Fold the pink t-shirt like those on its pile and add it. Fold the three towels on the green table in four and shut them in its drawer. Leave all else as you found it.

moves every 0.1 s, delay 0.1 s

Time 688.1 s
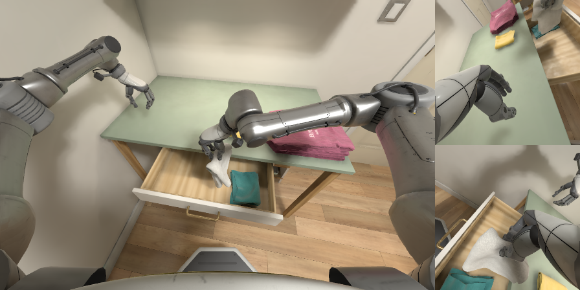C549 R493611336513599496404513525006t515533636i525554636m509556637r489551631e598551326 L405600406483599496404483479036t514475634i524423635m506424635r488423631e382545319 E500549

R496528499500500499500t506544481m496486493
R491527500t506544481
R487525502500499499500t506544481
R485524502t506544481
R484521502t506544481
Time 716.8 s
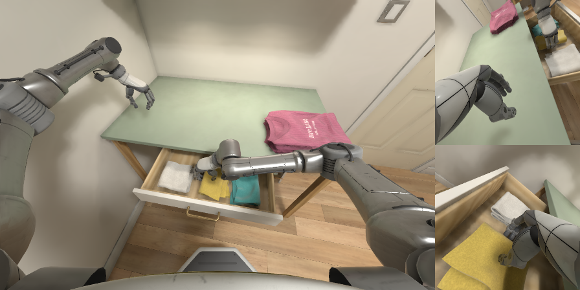C549 R482657340505600499402506519044t514521634i525581635m507581635r489581631e589589318 L405600406483599496404483479036t514475634i524423635m506424635r488423631e382545319 E500549

R503498498
R503499498
R503499499
R503499499500500501500t500499500
hold
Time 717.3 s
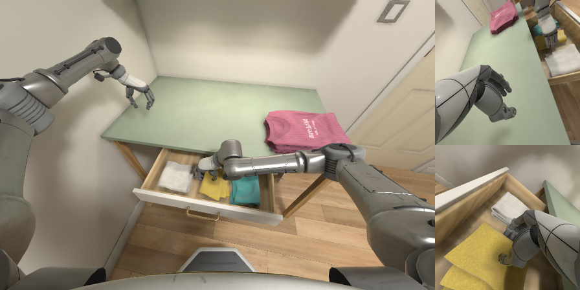C549 R484656340505600499402505519042t514522634i525581635m507581635r489581631e591589317 L405600406483599496404483479036t514475634i524423635m506424635r488423631e382545319 E500549

R503499498
Rt500499500
R502499499t500498500
hold
hold
R501494499
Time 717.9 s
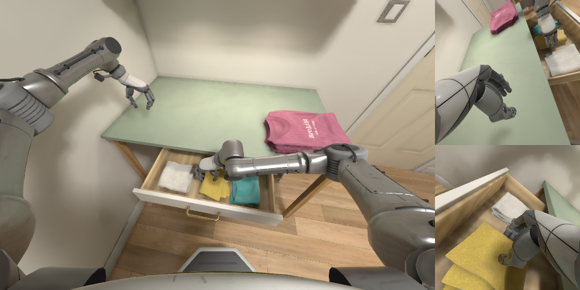C549 R484656340504600499402504519044t514521634i525581635m507581635r489581631e591589317 L405600406483599496404483479036t514475634i524423635m506424635r488423631e382545319 E500549

R502487499
R502480499
R502475499501500501500t500501500
R502471499501501501500
R502470498500503502500
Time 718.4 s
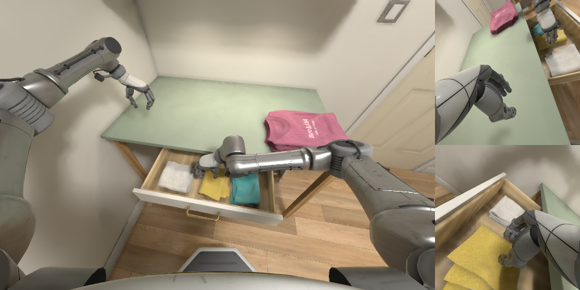C549 R485647340503600500402503519044t514520634i525581635m507581635r489581631e594584318 L405600406483599496404483479036t514475634i524423635m506424635r488423631e382545319 E500549

R503472497500503502500
R502476497500502502500
R502481498500502501500
R502486498
R501493498
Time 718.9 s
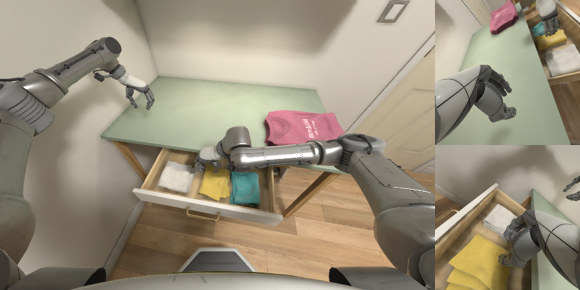C549 R486635339500600500403500524044t514521634i525581635m507581635r489581631e597580319 L405600406483599496404483479036t514475634i524423635m506424635r488423631e382545319 E500549

hold
hold
hold
R505500496501500503500
R510501492501500505500
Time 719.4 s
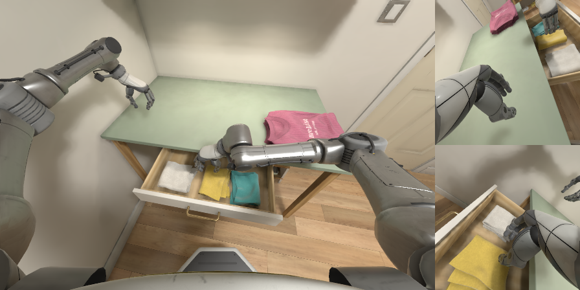C549 R486634339500600500403500524044t514521634i525581635m507581635r489581631e597580319 L405600406483599496404483479036t514475634i524423635m506424635r488423631e382545319 E500549

R515503488500499508500
R518505487500499510500e528507478
R520508486501498511500
R520510485501498512500
R519512485501498512500
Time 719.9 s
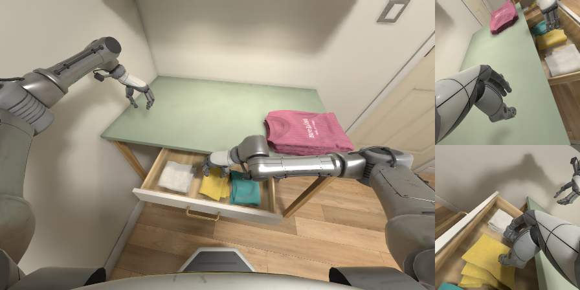C549 R494637332481598501404482521044t514521634i525581635m507581635r489581631e613585305 L405600406483599496404483479036t514475634i524423635m506424635r488423631e382545319 E500549

R517513485500499512500
R515515486500499512500
R513517488500500511500
R511517489500500510500
R509516491499500508500
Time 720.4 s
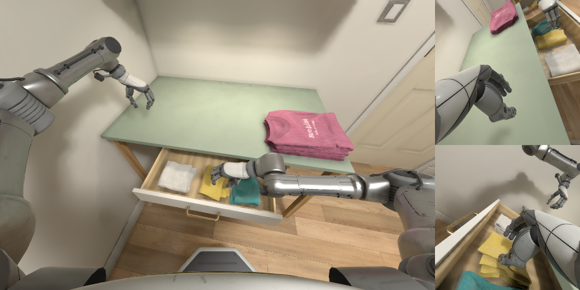C549 R501645326462592501410462520044t514521634i525581635m507581635r489581631e623590291 L405600406483599496404483479036t514475634i524423635m506424635r488423631e381545319 E500549

R506513493499500506500
R504510495500501504500
hold
R500501498500500501500
R500499499
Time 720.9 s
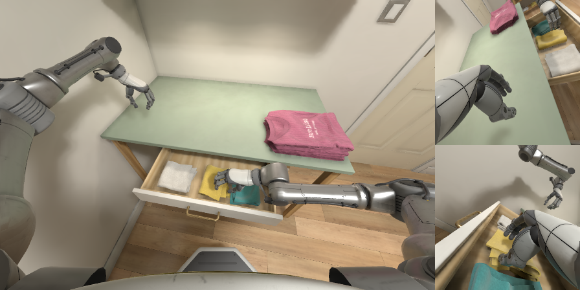C549 R502649324456590501412456521044t514521634i525581635m507581635r489581631e624591287 L405600406483599496404483479036t514475634i524423635m506424635r488423631e381545319 E500549

hold
hold
R500501499
R500504499
R499507499
R499508499
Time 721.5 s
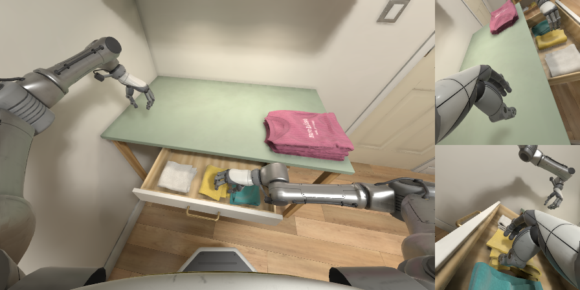C549 R502651324456590501412457521044t514521634i525581635m507581635r489581631e624591287 L405600406483599496404483479036t514475634i524423635m506424635r488423631e382545319 E500549

R499508498
R500507498
R500506499
R500504499
R500502499
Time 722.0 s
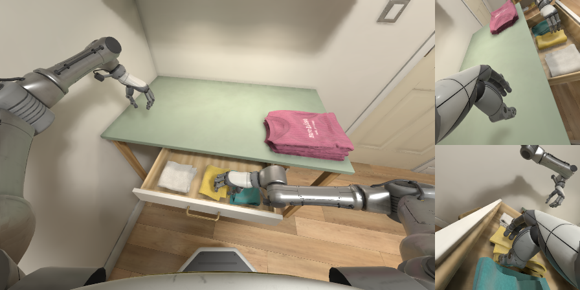C549 R502655324456590501412456521043t514521634i525581635m507581635r489581631e623593287 L405600406483599496404483479036t514475634i524423635m506424635r488423631e382545319 E500549

hold
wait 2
R500499498
R499499497
R499500495t500499500
R499500494
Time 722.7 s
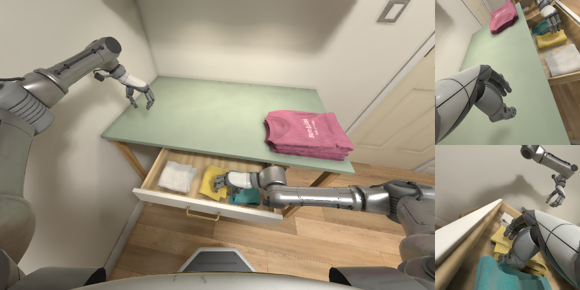C549 R502655323456590501412457521043t514521634i525581635m507581635r489581631e623594286 L405600406483599496404483479036t514475634i524423635m506424635r488423631e382545319 E500549

R499500493
R499499493
R499499493
R499500494
R499500496
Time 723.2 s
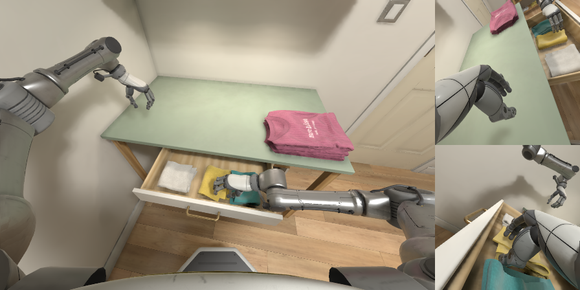C549 R501655320456590501412457521044t514521634i525581635m507581635r489581631e623596284 L405600406483599496404483479036t514475634i524423635m506424635r488423631e382545319 E500549

R499500497
hold
hold
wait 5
R499496499
R499491498
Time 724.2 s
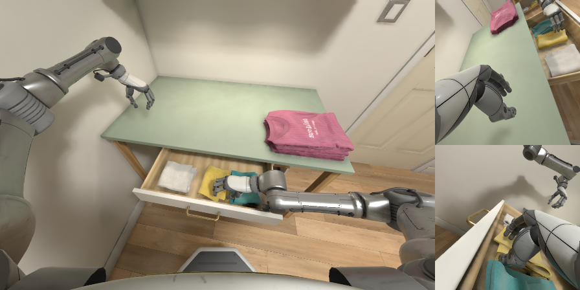C549 R501655319456590501412457521044t514521634i525581635m507581635r489581631e623597283 L405600406483599496404483479036t514475634i524423635m506424635r488423631e382545319 E500549

R499488498499500500500
R498487498
R496489498499500500500
R493491498499500501500
R489494498499500501500
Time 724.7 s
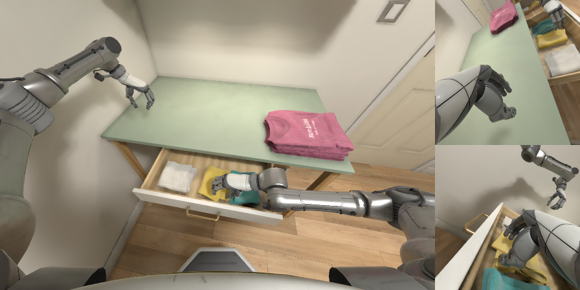C549 R500650319456590500412457521044t514521634i525581635m507581635r489581631e623596284 L405600406483599496404483479036t514475634i524423635m506424635r488423631e382545319 E500549

R485496497
R483498497499500500500
R483499497
R485501498
R489503498
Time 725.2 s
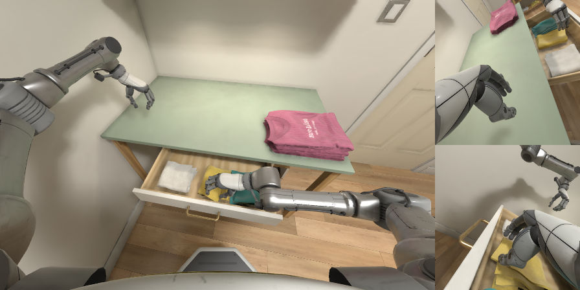C549 R491649318455589498413457522044t514521634i525581635m507581635r489581631e617603285 L405600406483599496404483479036t514475634i524423635m506424635r488423631e382545319 E500549

R493503499
R495503499
R498502499
R500501499
hold
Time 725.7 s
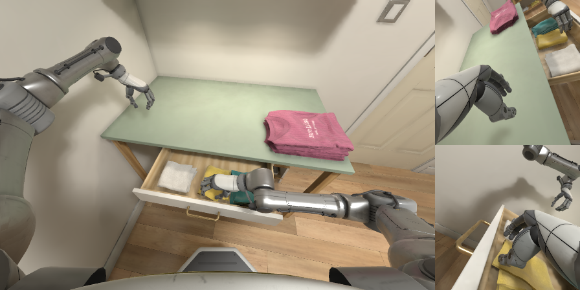C549 R488650318455589498413457522044t514521634i525581635m507581635r489581631e615605285 L405600406483599496404483479036t514475634i524423635m506424635r488423631e382545319 E500549

hold
R499501498
R498503498
R498506497
R499508497
R499508498
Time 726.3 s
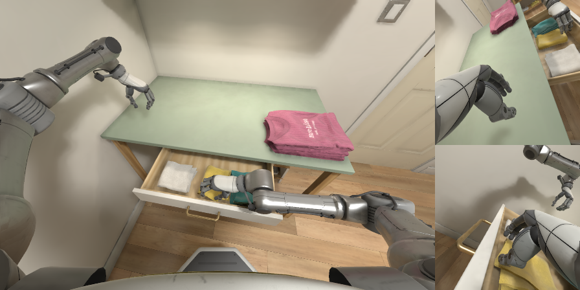C549 R488653317455589498413457522044t514521634i525581635m507581635r489581631e613607284 L405600406483599496404483479036t514475634i524423635m506424635r488423631e382545319 E500549

R500508499
R500507499
R500505499
hold
hold
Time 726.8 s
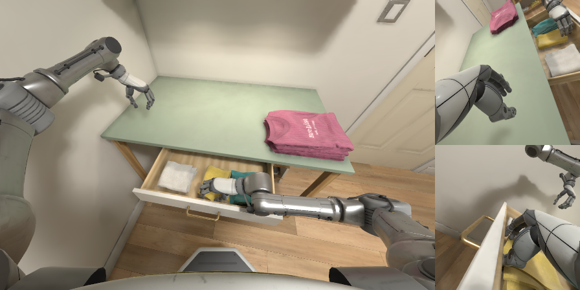C549 R487656317455589498413457522044t514521634i525581635m507581635r489581631e613608284 L405600406483599496404483479036t514475634i524423635m506424635r488423631e382545319 E500549

hold
R502500499
R504500498
R506500498t500499500
R508500498
R509500498
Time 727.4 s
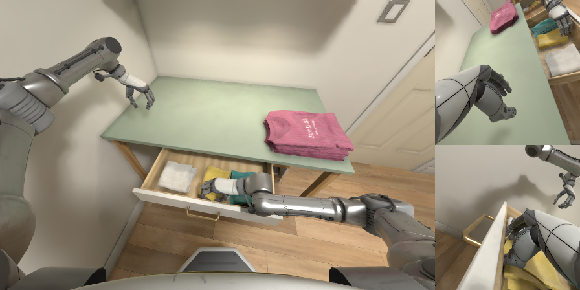C549 R489656317455589498413457522042t514522634i525581635m507581635r489581631e614607283 L405600406483599496404483479036t514475634i524423635m506424635r488423631e382545319 E500549

R509500498t500497500
R509500498
R509499498
R509499498t499496501
R508500498
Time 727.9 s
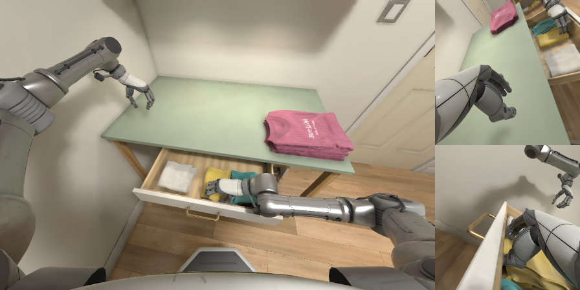C549 R494656316455589498413457522042t514522634i525581635m507581635r489581631e618603282 L405600406483599496404483479036t514475634i524423635m506424635r488423631e382545319 E500549

R505500498
R504500498
hold
Rt499496500
hold
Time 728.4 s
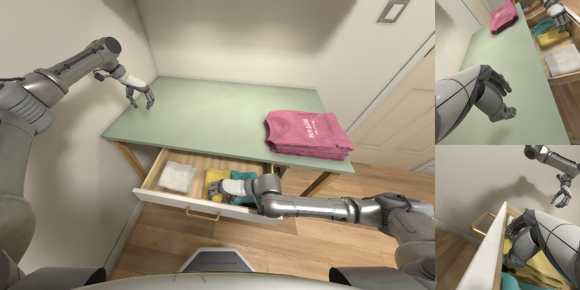C549 R496656315455589498413457522043t514522634i525581635m507581635r489581631e620602282 L405600406483599496404483479036t514475634i524423635m506424635r488423631e382545319 E500549

hold
R501496500t499495500
R501491500
R501485500
R500482500t500501500
R499480502501500499500t500503500
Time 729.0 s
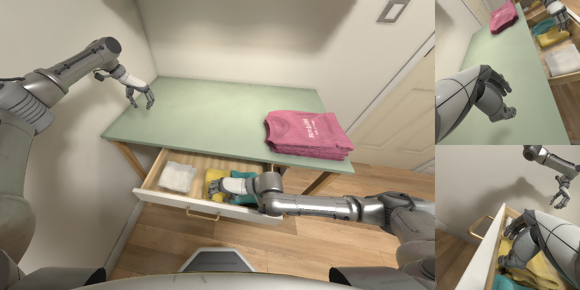C549 R496651316455589498413457522047t513517634i525581635m507581635r489581631e621600282 L405600406483599496404483479036t514475634i524423635m506424635r488423631e382545319 E500549

R498480504502500498500
R496480506502499497500
R493481509502499497500t500501500
R491483510502500497500t500501500
R492486510502500497500
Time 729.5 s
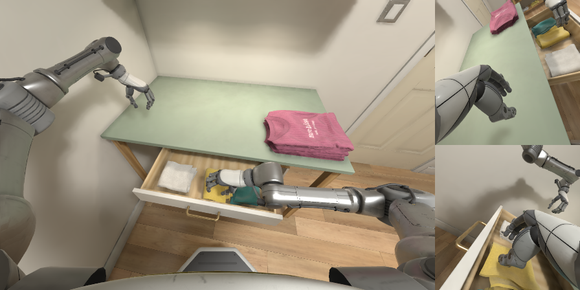C549 R494642320460592501410461521044t514520634i525581635m507581635r489581631e619598288 L405600406483599496404483479036t514475634i524423635m506424635r488423631e382545319 E500549

R494489508502500498500
R495493506502500498500
R497496503501500499500
hold
hold
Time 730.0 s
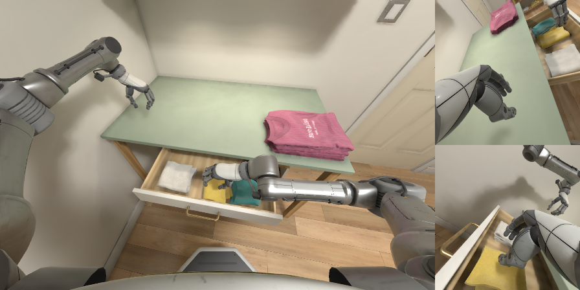C549 R491639323463593503409463520044t514521634i525581635m507581635r489581631e617597292 L405600406483599496404483479036t514475634i524423635m506424635r488423631e382545319 E500549

hold
R495497502501500500500
R489494506503500500500
R483491511505500500500
R479490515506500500500
R475491517507500500500
